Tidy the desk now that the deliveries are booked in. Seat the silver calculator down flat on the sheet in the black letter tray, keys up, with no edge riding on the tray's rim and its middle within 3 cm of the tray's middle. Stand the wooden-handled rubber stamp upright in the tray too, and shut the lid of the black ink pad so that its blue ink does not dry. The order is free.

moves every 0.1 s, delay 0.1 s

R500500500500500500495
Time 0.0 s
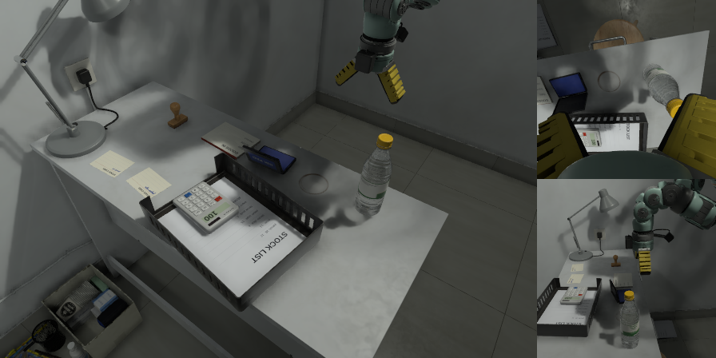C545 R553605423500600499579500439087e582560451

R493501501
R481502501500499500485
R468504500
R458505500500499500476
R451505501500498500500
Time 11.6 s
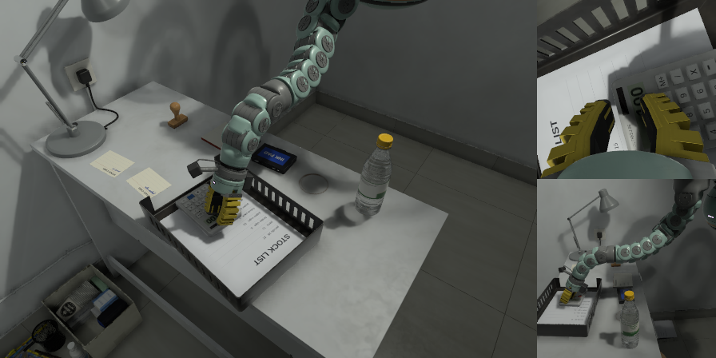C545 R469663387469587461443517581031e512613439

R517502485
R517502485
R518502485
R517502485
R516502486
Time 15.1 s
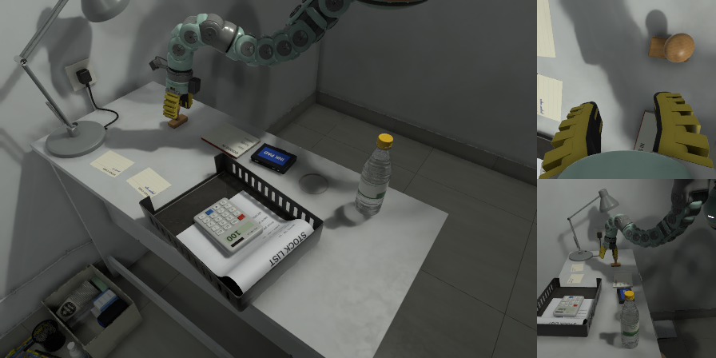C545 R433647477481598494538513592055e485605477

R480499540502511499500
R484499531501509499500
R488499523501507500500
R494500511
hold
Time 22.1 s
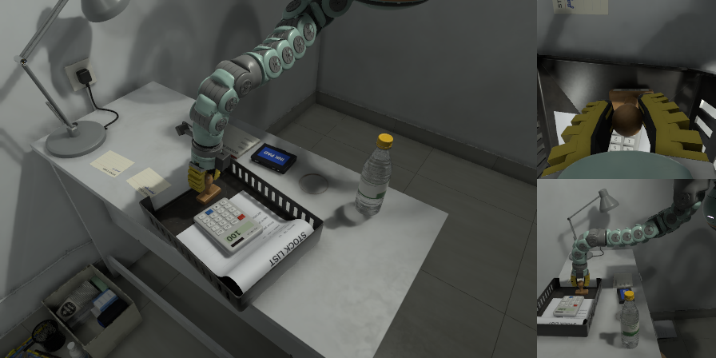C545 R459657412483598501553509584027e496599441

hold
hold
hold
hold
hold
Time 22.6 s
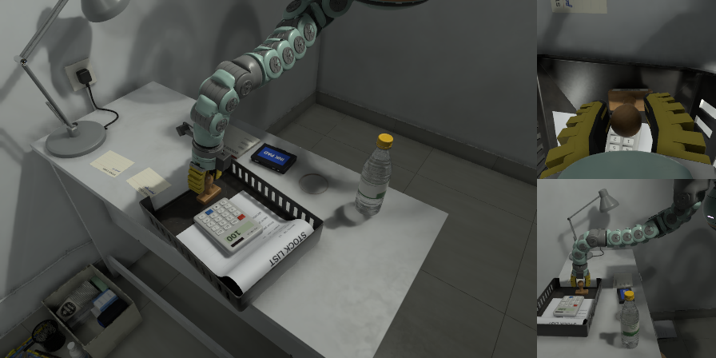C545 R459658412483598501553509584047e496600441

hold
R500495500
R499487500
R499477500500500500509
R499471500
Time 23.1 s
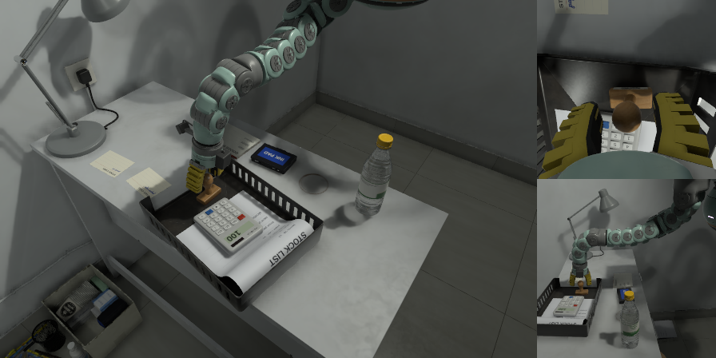C545 R459655412483598500553509585054e496599441

R500468500500500500525
R499467500
R500471500501500500532
R500477500501500499500e495482501
R500486500e494486503
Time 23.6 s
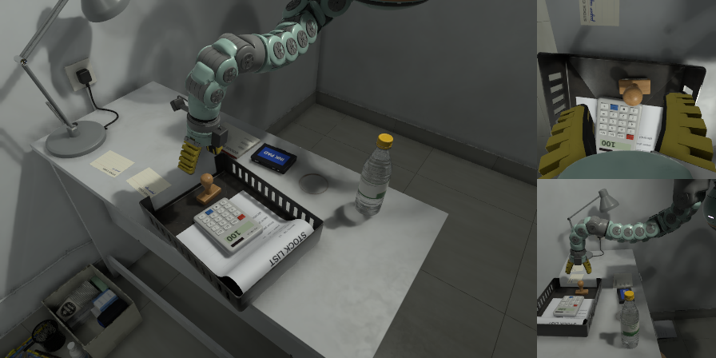C545 R459639412482598500553509584071e497591440

R500494500e496492503
hold
hold
hold
hold
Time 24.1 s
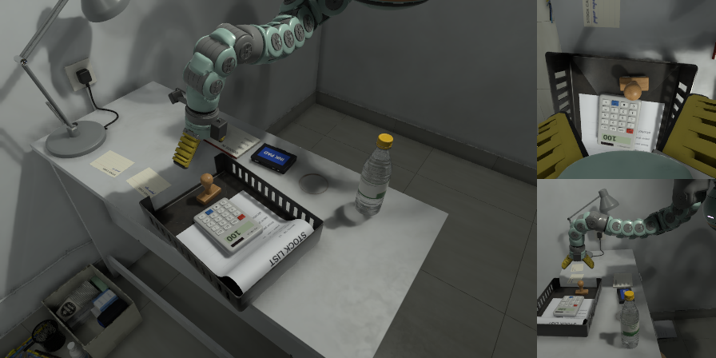C545 R459636412483598501553509584087e496588441

hold
hold
hold
hold
hold
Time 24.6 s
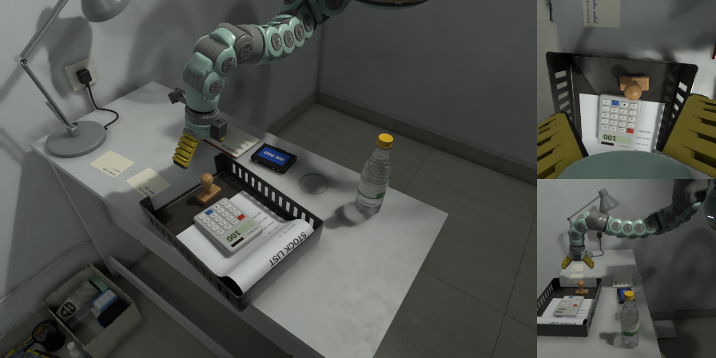C545 R459636412483599501553509584087e496588441

hold
hold
hold
hold
hold
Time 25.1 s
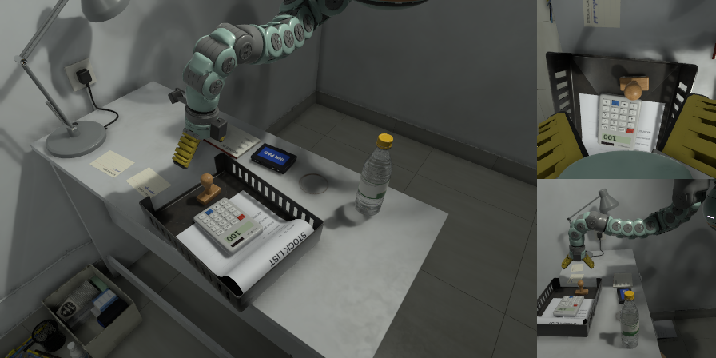C545 R459636412483599501553509584087e496588441

done
